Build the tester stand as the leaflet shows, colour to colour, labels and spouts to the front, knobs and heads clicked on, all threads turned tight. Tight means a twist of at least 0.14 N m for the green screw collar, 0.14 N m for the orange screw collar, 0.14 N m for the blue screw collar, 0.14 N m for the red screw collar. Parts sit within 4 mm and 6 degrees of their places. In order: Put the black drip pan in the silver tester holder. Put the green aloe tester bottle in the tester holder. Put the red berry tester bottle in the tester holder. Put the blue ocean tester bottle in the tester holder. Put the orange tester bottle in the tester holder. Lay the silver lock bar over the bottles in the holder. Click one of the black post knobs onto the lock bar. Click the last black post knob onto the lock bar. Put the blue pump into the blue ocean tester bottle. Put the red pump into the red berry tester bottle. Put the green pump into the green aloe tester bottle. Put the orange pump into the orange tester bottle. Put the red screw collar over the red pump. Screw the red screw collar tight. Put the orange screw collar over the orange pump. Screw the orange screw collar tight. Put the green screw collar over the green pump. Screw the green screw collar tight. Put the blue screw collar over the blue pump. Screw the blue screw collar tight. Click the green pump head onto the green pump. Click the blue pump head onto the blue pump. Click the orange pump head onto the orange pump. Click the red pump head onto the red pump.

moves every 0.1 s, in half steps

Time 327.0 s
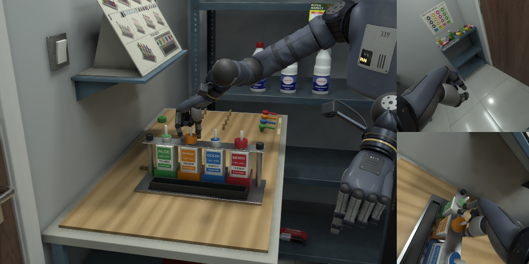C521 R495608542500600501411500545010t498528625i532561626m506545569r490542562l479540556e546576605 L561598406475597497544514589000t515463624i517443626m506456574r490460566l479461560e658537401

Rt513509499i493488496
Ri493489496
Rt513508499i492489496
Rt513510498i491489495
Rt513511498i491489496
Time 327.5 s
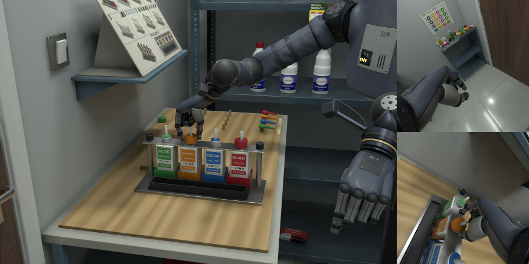C521 R495609542500600501411500545016t504523625i526564626m506545569r490542562l479540556e546576605 L561598406475597497544514589000t515463624i517443626m506456574r490460566l479461560e658537400

Rt514512497i492489495
Rt513514497i493488496
Ri495487496
Rt509516496
Rt502499499i498503500
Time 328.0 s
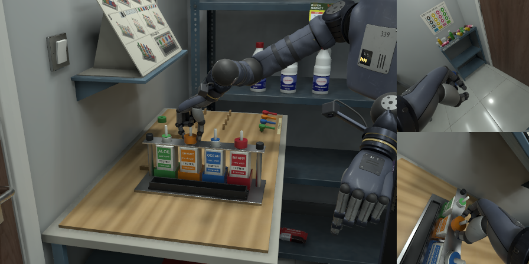C521 R496609542500600501411500545021t515520625i516567626m506545569r490542562l479540556e546576605 L561598406475597497544514589000t515463624i517443626m506456574r490460566l479461560e658537401

Rt501496499i499505500
Rt498497500i501505500
Rt493499500i507503500
Rt486503500i513498500
Rt483507500i516494500
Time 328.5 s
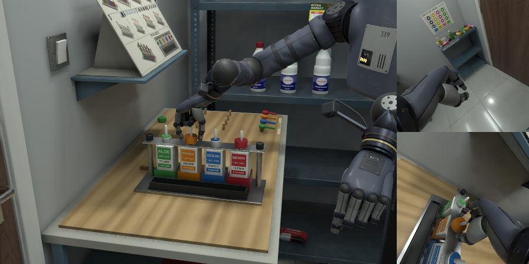C521 R495608542500600501411500545025t506518625i525570626m506545569r490542562l479540556e546576605 L561598406475597497544514589000t515463624i517443626m506456574r490460566l479461560e658537401

Rt487509500i512492500
Rt496510500i504490499
Rt506513500i496487498
Rt510515499i491485496
Rt512510500i492488497
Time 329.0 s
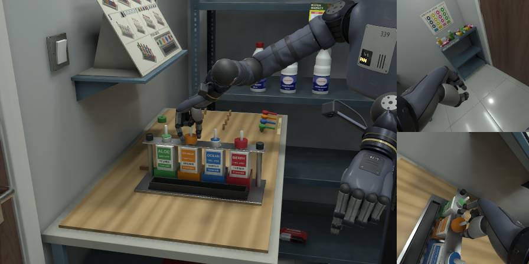C521 R495608542500600501411500545010t498528625i531562626m506545569r490542562l479540556e546576605 L561598406475597497544514589000t515463624i517443626m506456574r490460566l479461560e658537400

Rt512509500
Rt513509499i493489496
Rt513510498i492489495
Rt513510498i491489495
Rt514512497i492488495
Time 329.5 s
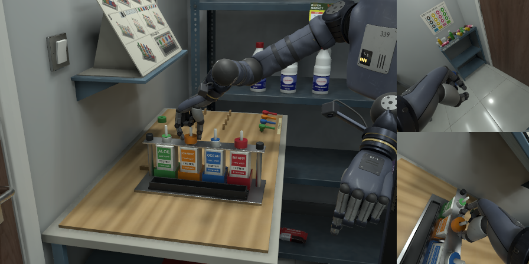C521 R495608542500600501411500545017t505523625i524565626m506545569r490542562l479540556e546576605 L561598406475597497544514589000t515463624i517443626m506456574r490460566l479461560e658537400

R500500500t514513497i493488496
Ri494487496
Rt510516497
Rt503500500i496502500
Rt501497500i498504500
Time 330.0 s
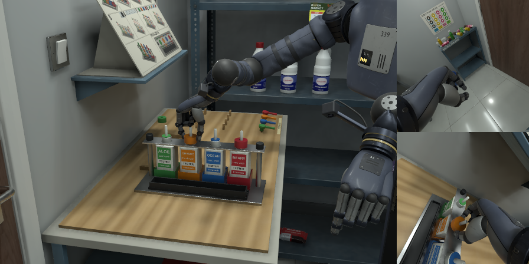C521 R495609542500600501411500545022t515519625i515568626m506545569r490542562l479540556e546576605 L561598406475597497544514589000t515463624i517443626m506456574r490460566l479461560e658537401

Rt500496499i500505500
Rt496498499i504503499
Rt489501500i511500500
Rt484505500i516495500
Rt484508500i515493500
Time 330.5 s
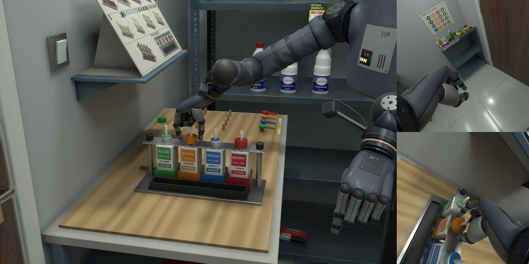C521 R495608542500600501411500545023t502519625i528569626m506545569r490542562l479540556e546576605 L561598406475597497544514589000t515463624i517443626m506456574r490460566l479461560e658537401

Rt492510500i507491500
Rt502512500i498489498
Rt510515499i493486497
Rt513511500i493488497
Ri493489497
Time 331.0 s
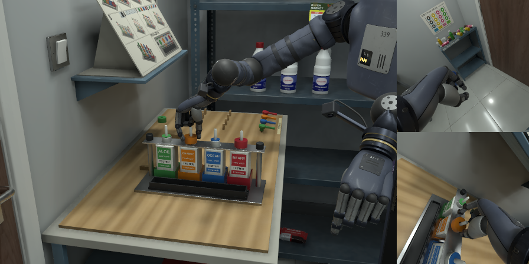C521 R495608542500600501411500545011t499527625i531561626m506545569r490542562l479540556e546576605 L561598406475597497544514589000t515463624i517443626m506456574r490460566l479461560e658537401

Rt512509499
Rt513510498i492489495
Rt513510498i491489495
Rt514511497i491489495
Rt513513497i492489496
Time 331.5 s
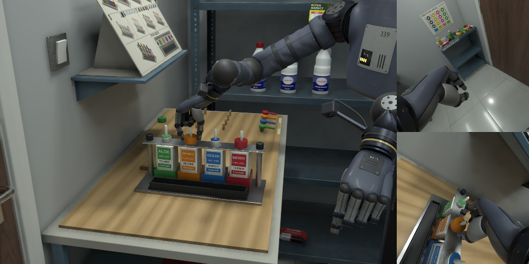C521 R495609542500600501411500545018t507522625i522565626m506545569r490542562l479540556e546576605 L561598406475597497544514589000t515463624i517443626m506456574r490460566l479461560e658537400

Rt512515497i494488496
Rt511516497i496487496
Rt504501500i496502500
Rt502498499i498504500
Rt500496499i499506500
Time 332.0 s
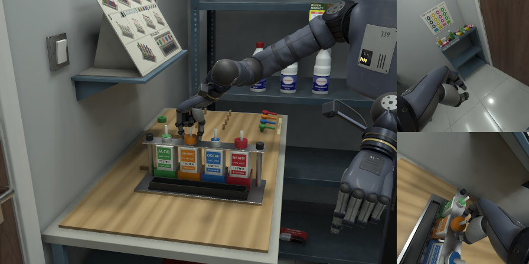C521 R495609542500600501411500545023t515518625i515568626m506545569r490542562l479540556e546576605 L561598406475597497544514589000t515463624i517443626m506456574r490460566l479461560e658537401

Rt498497499i502504500
Rt492500500i508502500
Rt486504500i515497500
Rt483508500i516493500
Rt489509500i511492500
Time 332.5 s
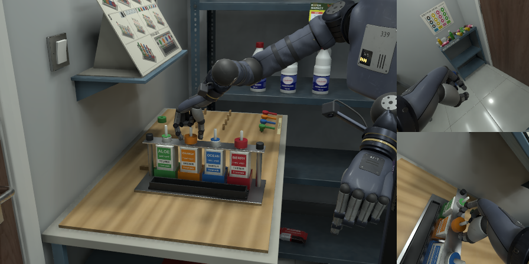C521 R495608542500600501411500545020t499521625i531567626m506545569r490542562l479540556e546576605 L561598406475597497544514589000t515463624i517443626m506456574r490460566l479461560e658537401

Rt498511500i502490499
Rt507514500i494487497
Rt511515499i492485496
Rt512509500i493489497
Rt512509500
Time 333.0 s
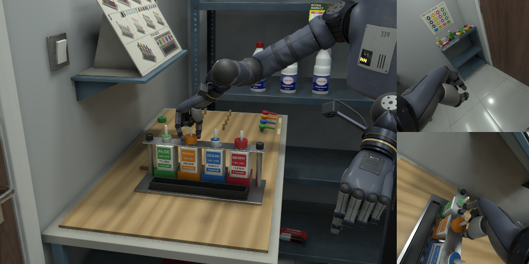C521 R495608542500600501411500545011t500527625i531562626m506545569r490542562l479540556e546576605 L561598406475597497544514589000t515463624i517443626m506456574r490460566l479461560e658537401

Rt513509499i492489496
Rt513510498i492489495
Rt514510497i491489495
Rt514512497i492489495
Rt513514497i492488496
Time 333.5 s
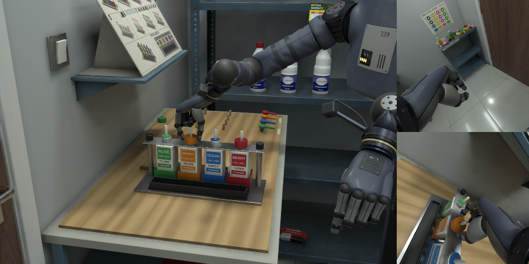C521 R495609542500600501411500545019t509521625i522565625m506545569r490542562l479540556e546576605 L561598406475597497544514589000t515463624i517443626m506456574r490460566l479461560e658537400

Rt511515497
Rt509516497i496487497
Rt503500500i497502500
Rt503497500i499505500
Rt501496500i500505500
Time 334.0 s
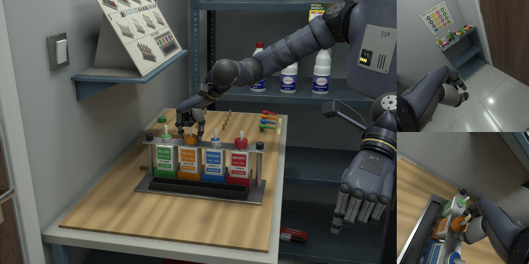C521 R495609542500600501410500545024t514518625i515569626m506545569r490542562l479540556e546576605 L561598406475597497544514589000t515463624i517443626m506456574r490460566l479461560e658537401

Rt496498500i505503500
Rt488502500i512499500
Rt483506500i516494500
Rt485508500i514493500
Rt495510499i506491499
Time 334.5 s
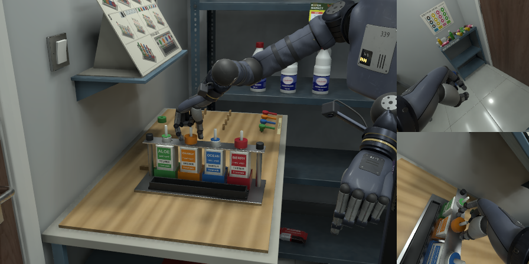C521 R495608542500600501411500545019t496522625i533566626m506545569r490542562l479540556e546576605 L561598406475597497544514589000t515463624i517443626m506456574r490460566l479461560e658537401

Rt505513499i497488498
Rt510515499i492485496
Rt512510500
Rt512509500i493489497
Rt513509499i493490496
Rt514509499i492490496
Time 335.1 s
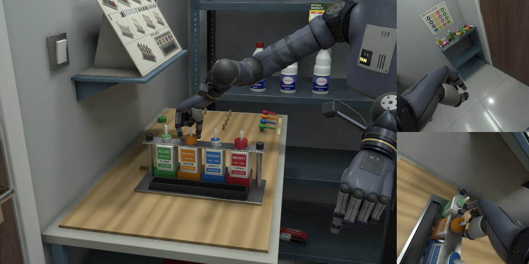C521 R495608542500600501411500545011t499527625i530562626m506545569r490542562l479540556e546576605 L561598406475597497544514589000t515463624i517443626m506456574r490460566l479461560e658537400

Rt515509498i491490495
Rt516510498i491489496
Rt516511498i492489496
Rt516512498i493488496
Rt516513497
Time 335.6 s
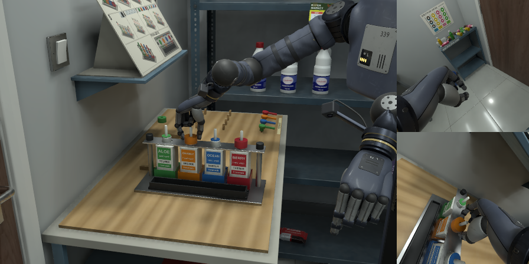C521 R495609542500600501410500544017t504523624i520565625m506545569r490542562l479540556e546576605 L561598406475597497544514589000t515463624i517443626m506456574r490460566l479461560e658537400

Rt512513498i498488497
Rt511507499i499495498
Rt507497500i499505500
Rt507494500i499507500
hold
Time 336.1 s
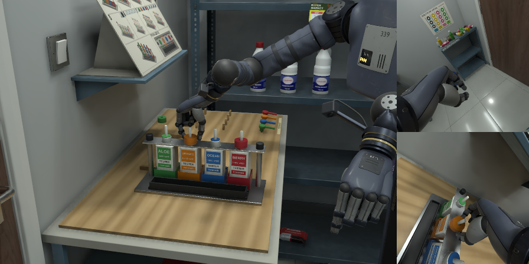C521 R496609542500600501410500545022t512519624i516568625m506545569r490542562l479540556e546576605 L561598406475597497544514589000t515463624i517443626m506456574r490460566l479461560e658537400

hold
hold
hold
hold
Rt500501500i500502500m500500502r500499503l500499502
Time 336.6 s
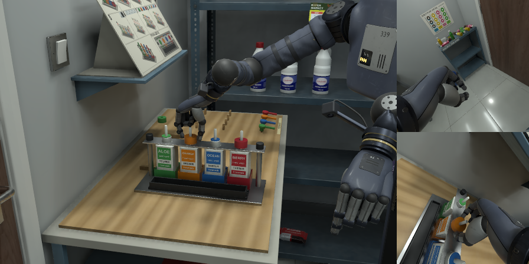C521 R495608542500600501411500545026t515517624i515571625m506545569r490542562l479540556e546576605 L561598406475597497544514589000t515463624i517443626m506456574r490460566l479461560e658537401

Rt500502500i500503500r500498504l500498503
Rt500501500i500504500m500500502
R500500500500490500500m500499504l500500502
R500500500500476500500
R500500500500464500500i500501500
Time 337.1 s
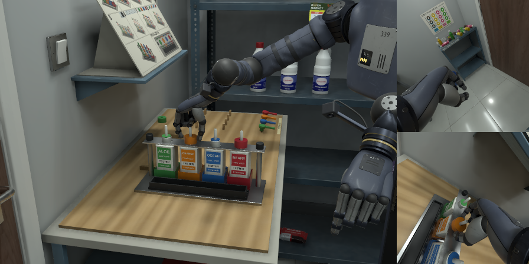C521 R495608542500600501407500537027t515518624i515576625m506544574r490540566l478539559e546576607 L561598406475597497544514589000t515463624i517443626m506456574r490460566l479461560e658537401

R500500500500456500500l501500500
R500500500500452500500
R500500500498452499500e506482545
R500500500498458499500
R500500500500466500500
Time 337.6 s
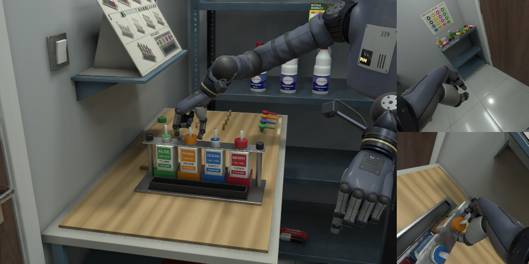C521 R495608542500600501400500495027t515518624i515576625m506543575r490540566l479539559e548572618 L561598406475597497544514589000t515463624i517443626m506456574r490460566l479461560e658537401

R500500500500480500500
R500500500
hold
hold
Rt500502500i500498500
Rt500505500i500495500
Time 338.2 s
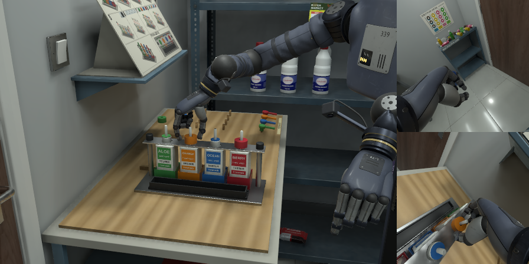C521 R495609541500600501401500486026t515518624i515575625m506543575r490540566l479539559e548571620 L561598406475597497544514589000t515463624i517443626m506456574r490460566l479461560e658537400

hold
Rt500499500i500495500
Ri500495500
Ri500495500
Ri500495500
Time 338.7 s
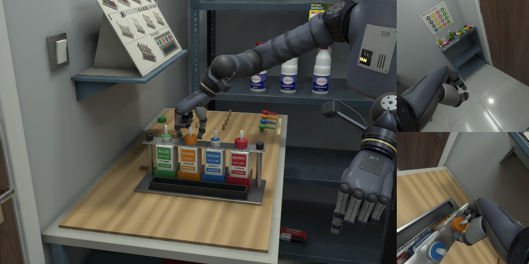C521 R495609541500600501401500487023t515518624i515568626m506543575r490540566l479539559e548571620 L561598406475597497544514589000t515463624i517443626m506456574r490460566l479461560e658537400

Rt500507500i500494499m500500499r500500499
Rt501516497i502487496m500500497r500500497l500500498
Rt501524495i503479493
Ri503479492m500500497r500500497l501500497
Rt501523494i503477492m500500497r500500497
Rm500500497l501501497
Ri503478493m500500497r500500497
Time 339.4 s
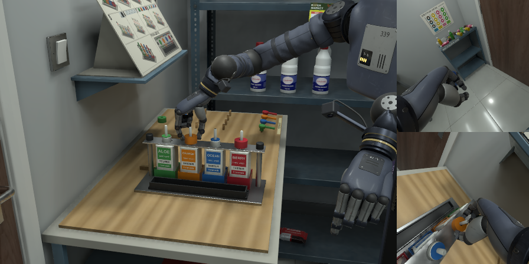C521 R495609541500600501401500487020t515521624i515567625m507544570r490540562l479539556e548571620 L561598406475597497544514589000t515463624i517443626m506456574r490460566l479461560e658537400

Rm500500497r500500497l500500498
R502498501500510500500m500500497l500500498
R502498501500524500500m500500497r500501497l500500498
R499500502500534500500
R499500502500538500500t504523494m500500497l500501498
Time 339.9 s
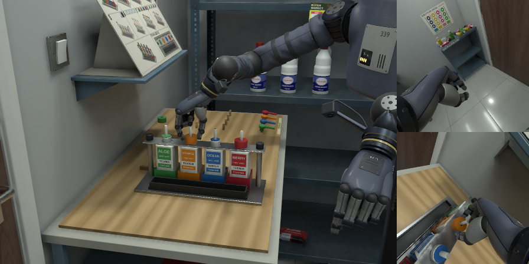C521 R495609542500600501400500502019t512521624i515567625m507544565r490540558l479540553e547573617 L561598406475597497544514589000t515463624i517443626m506456574r490460566l479461560e658537400

R502500501500540500500
R502500501500540500500t508523495m500501498r500501499
R501498503500536500500
R501498503501534498500t511523495r500501499l500501500e491500470
R500500500501528498500
